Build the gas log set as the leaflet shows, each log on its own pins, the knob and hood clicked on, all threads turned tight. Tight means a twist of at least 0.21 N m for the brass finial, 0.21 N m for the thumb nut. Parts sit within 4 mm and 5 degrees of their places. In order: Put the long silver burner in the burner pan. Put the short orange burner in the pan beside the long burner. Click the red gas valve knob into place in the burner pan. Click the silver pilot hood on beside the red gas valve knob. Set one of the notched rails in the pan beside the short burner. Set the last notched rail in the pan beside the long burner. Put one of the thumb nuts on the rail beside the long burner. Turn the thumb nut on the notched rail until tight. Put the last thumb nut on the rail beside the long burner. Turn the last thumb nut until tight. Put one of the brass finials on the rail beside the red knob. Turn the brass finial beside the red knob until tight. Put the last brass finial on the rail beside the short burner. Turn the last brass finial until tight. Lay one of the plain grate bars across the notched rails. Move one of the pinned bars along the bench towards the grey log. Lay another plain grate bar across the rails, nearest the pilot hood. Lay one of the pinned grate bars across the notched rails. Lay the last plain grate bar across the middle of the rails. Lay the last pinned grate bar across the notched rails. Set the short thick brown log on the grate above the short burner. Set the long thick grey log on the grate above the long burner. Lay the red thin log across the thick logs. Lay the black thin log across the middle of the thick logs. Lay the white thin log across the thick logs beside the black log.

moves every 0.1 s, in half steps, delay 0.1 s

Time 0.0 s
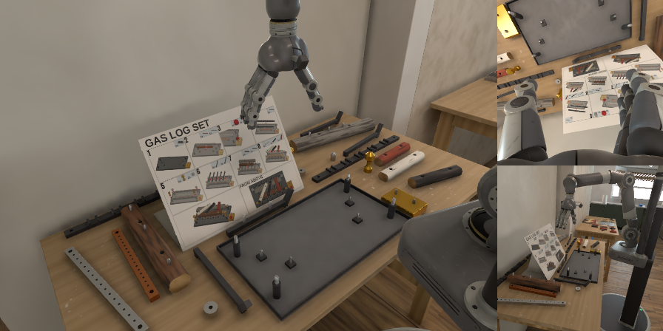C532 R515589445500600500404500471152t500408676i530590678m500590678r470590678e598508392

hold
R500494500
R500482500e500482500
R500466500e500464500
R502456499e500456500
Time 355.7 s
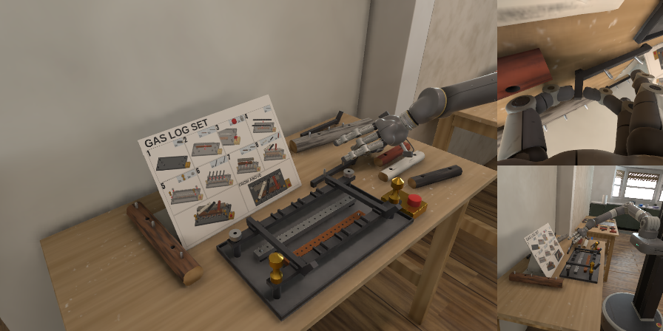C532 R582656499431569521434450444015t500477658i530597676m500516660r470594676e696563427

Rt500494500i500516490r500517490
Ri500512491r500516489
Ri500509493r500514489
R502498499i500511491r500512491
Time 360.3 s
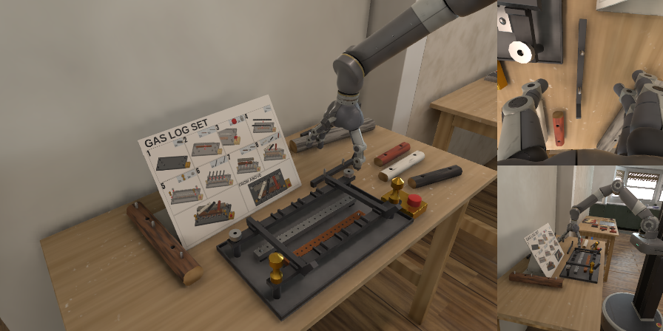C532 R562645483496600505439494579146t500416678i530594677m500585680r470595676e620520421

Rm500503499
Rt500501499i500497500m500499499r500496500
Rt500510500i500489501m500490500r500488501
Rt500511500i500488500m500488500r500488500
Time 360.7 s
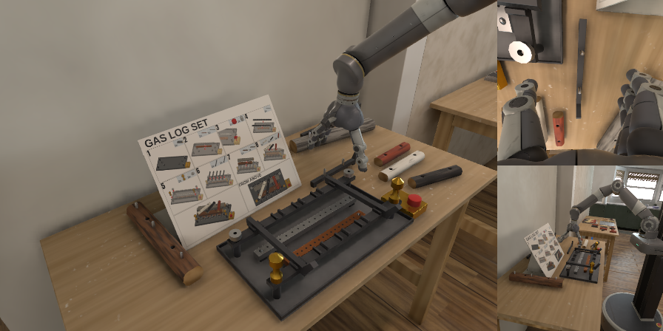C532 R562645483496600505439494579152t500410676i530589678m500588678r470588678e620520421

Rt500511500i500488500m500489500r500489500
Rt500508499i500490499m500490499r500490499
Rt500507500i500489500m500489500r500489500
Rt500506500i500489500m500489500r500489500
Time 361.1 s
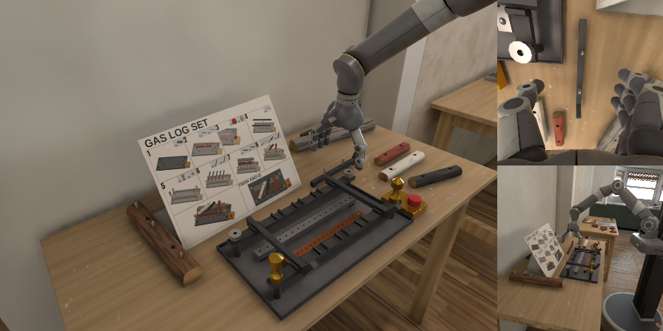C532 R562645483496600505439494579127t500422676i530573678m500573678r470573678e620520421

Rt500507500i500488500m500488500r500488500
Rt500507499i500488500m500489500r500488500
Rt500508499i500488500m500489500r500488500
Rt500509499i500488500m500488500r500488500
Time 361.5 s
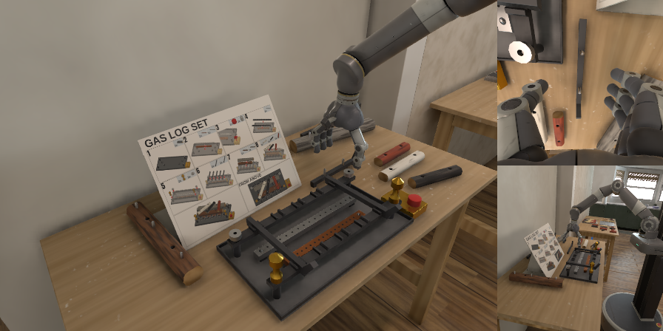C532 R562645483496600505439494579105t500430676i530559678m500559678r470559678e620520421

Rt500510500i500488500m500488500r500488500
Rt500510500i500488500m500488500r500488500
Rt500511500i500488500m500488500r500488500
Rt500511500i500488500m500488500r500488500
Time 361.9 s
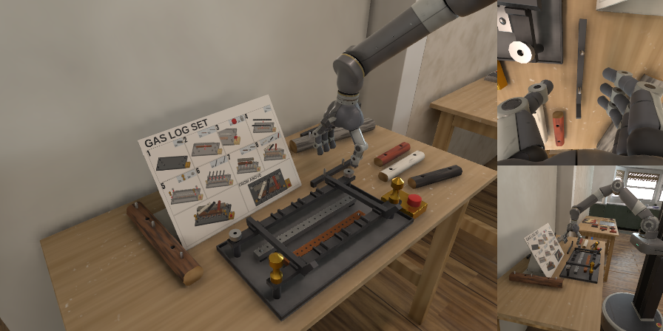C532 R562645483496600505439494579081t500440676i530545678m500545678r470544678e620520421

Rt500511500i500488500m500488500r500488500
Rt500512500i500488500m500488500r500488500
Rt500512500i500488500m500487500r500488500
Rt500512500i500494500m500494500r500495500
